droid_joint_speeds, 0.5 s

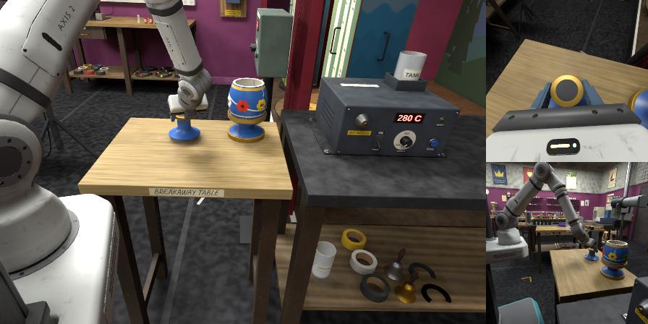R joints 43 41 112 98 34 -140, 581 -310 72, 70 11 -70, 15 -99 -1, 59. Torso joints 544. Camera -360 -228 465, 82 -26 -52, -28 -96 4

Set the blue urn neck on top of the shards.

[-0.01, -0.25, 0.03, -0.27, -0.05, 0.40, 0.52, 0.000]
